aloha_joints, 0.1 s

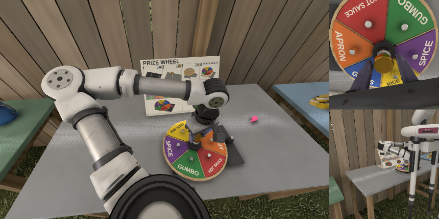R joints -42 108 77 140 68 85 -120, 494 -159 112, 0 0 -100, -37 93 0, 47. Torso joints 578. Base. Camera 249 -7 549, 68 -6 -73, -9 -100 0
[-0.730, 1.887, 1.341, 2.436, 1.195, 1.477, -2.102, 0.43, 0.578, 0.000, 0.000, 0.000]

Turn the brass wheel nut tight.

[-0.731, 1.889, 1.341, 2.435, 1.193, 1.475, -2.294, 0.23, 0.577, 0.000, 0.000, 0.000]
